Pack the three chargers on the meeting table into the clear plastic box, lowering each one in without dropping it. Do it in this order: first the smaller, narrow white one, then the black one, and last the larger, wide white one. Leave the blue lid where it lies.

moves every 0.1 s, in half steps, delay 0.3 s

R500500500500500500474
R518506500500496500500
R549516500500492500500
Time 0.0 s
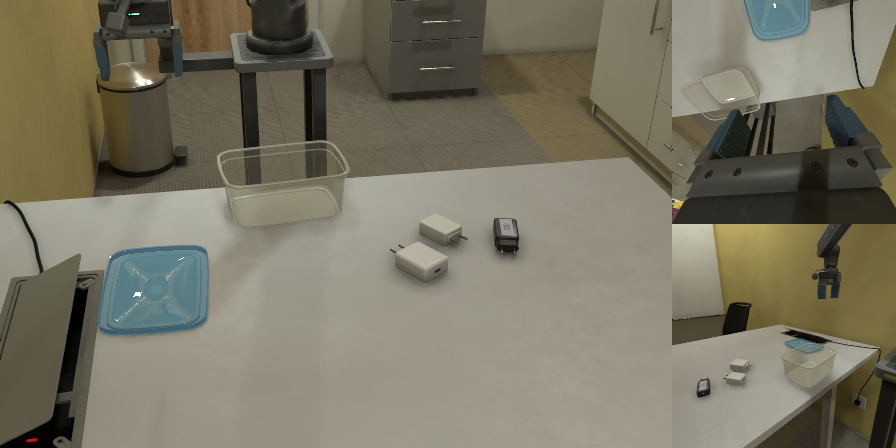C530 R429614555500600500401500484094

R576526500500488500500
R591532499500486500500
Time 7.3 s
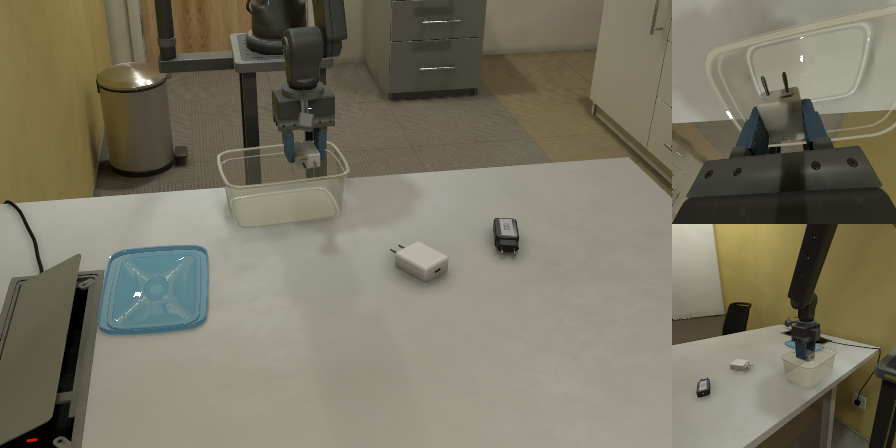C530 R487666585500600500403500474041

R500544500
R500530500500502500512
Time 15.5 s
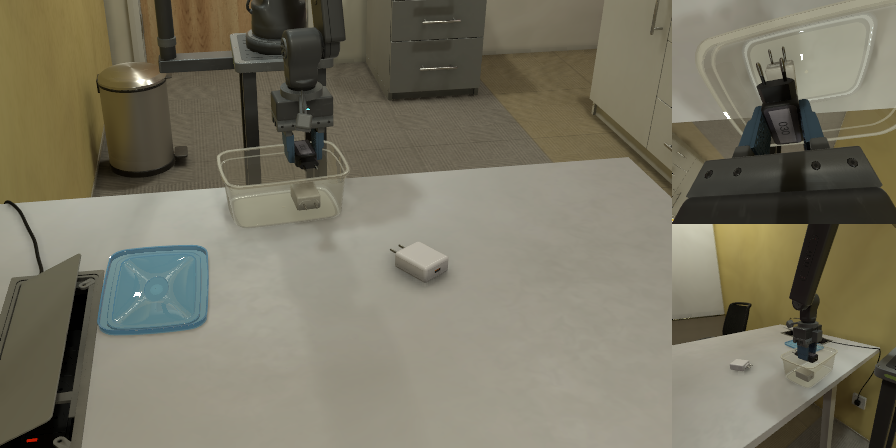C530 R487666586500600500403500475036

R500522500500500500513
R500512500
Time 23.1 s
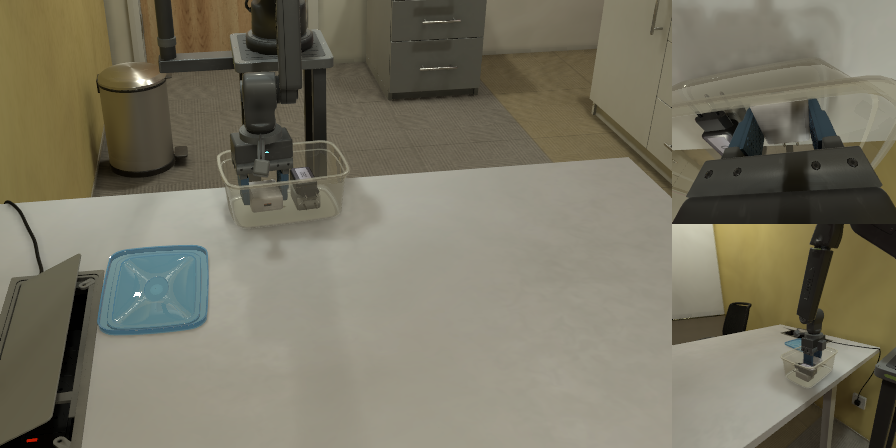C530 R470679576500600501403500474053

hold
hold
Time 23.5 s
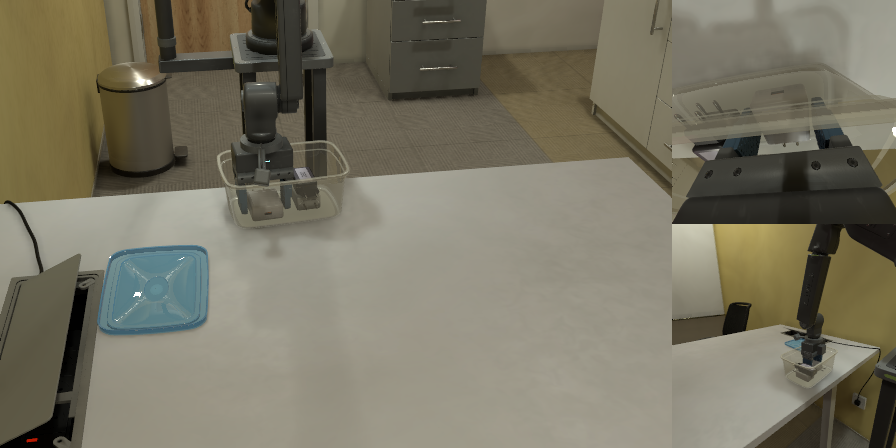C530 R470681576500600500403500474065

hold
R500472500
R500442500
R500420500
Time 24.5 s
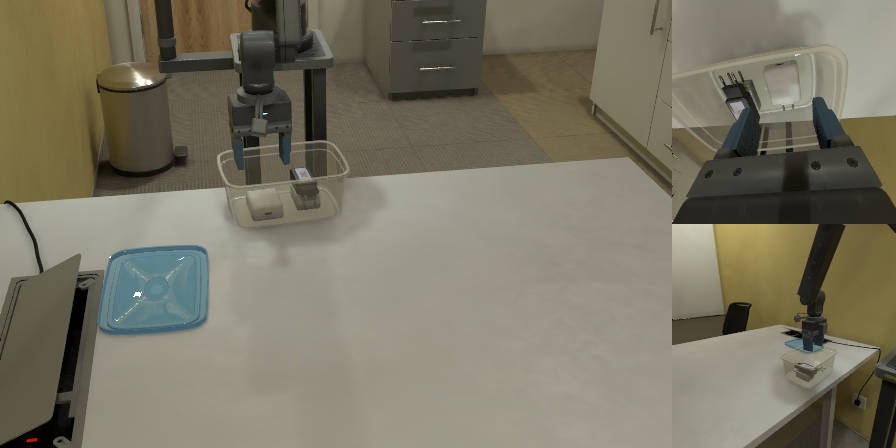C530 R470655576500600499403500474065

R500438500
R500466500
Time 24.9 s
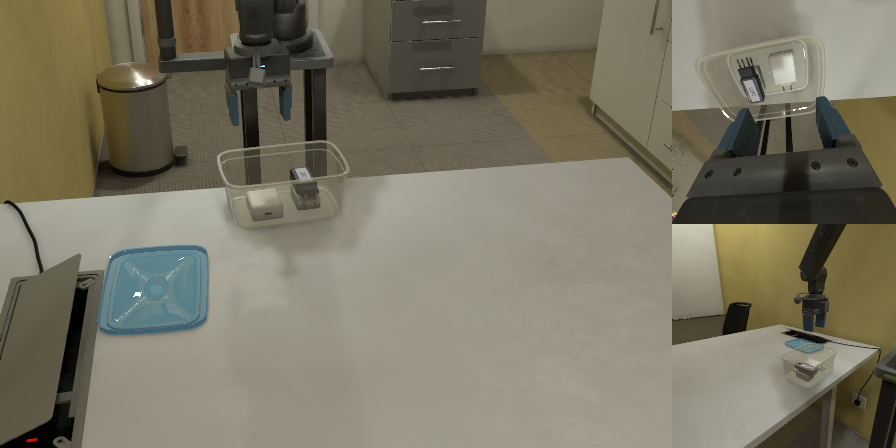C530 R470638576500600499403500474081

hold
hold
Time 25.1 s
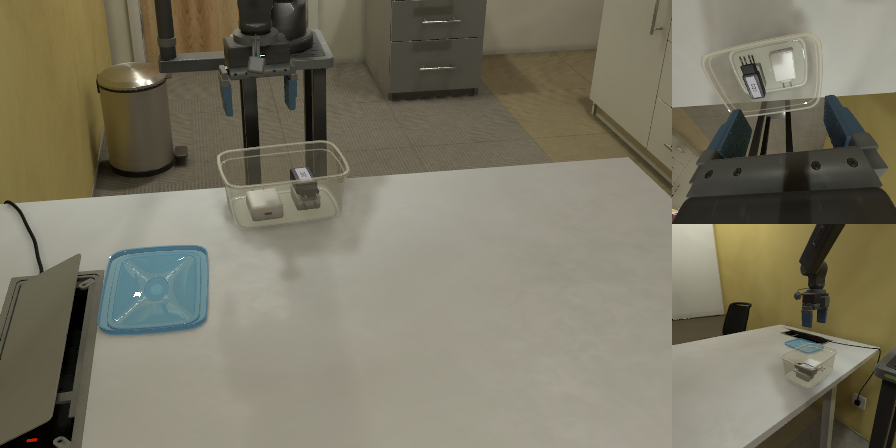C530 R470636576500600500403500474094

hold
hold
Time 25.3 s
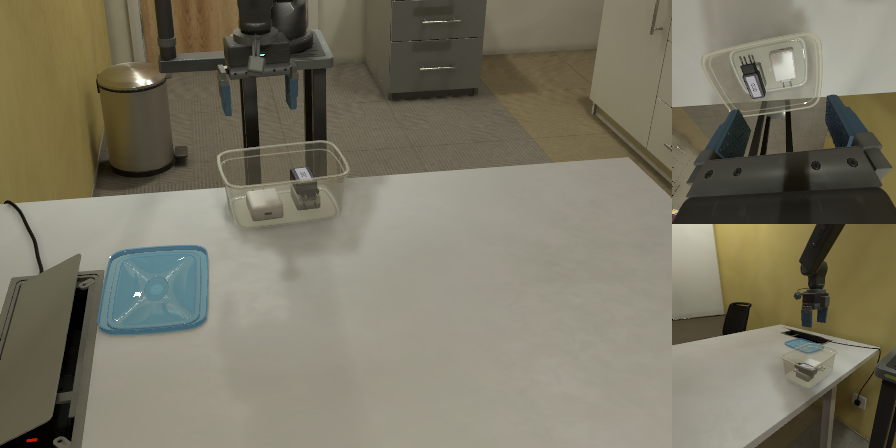C530 R470636576500600500403500474094

hold
hold
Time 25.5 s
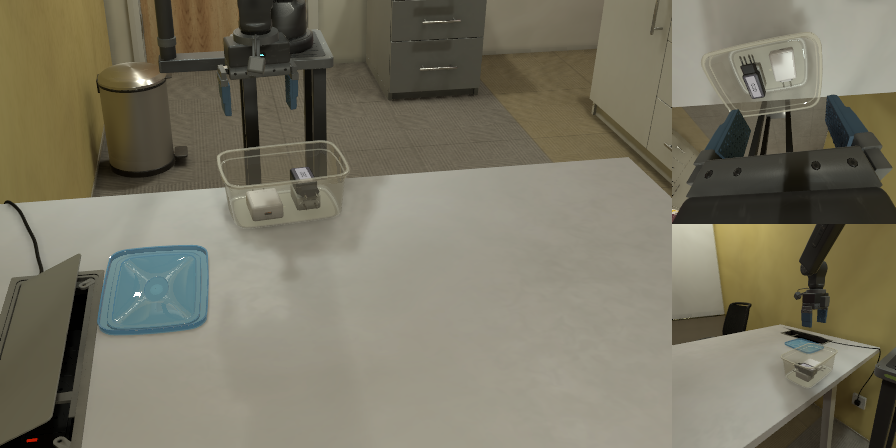C530 R470637576500600500403500474094

hold
hold
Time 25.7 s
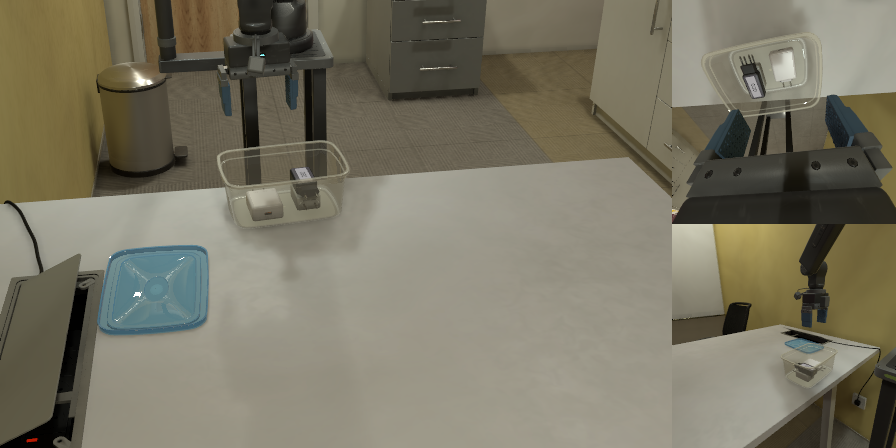C530 R470637576500600500403500474094

hold
hold
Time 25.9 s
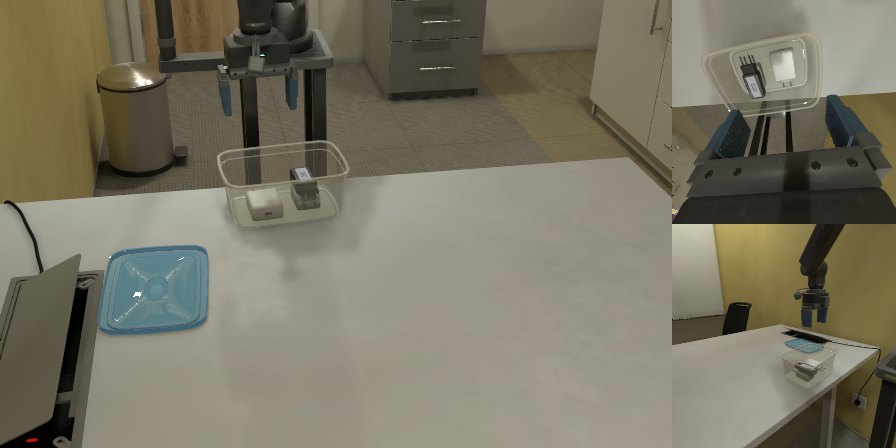C530 R470637576500600500403500474094

done
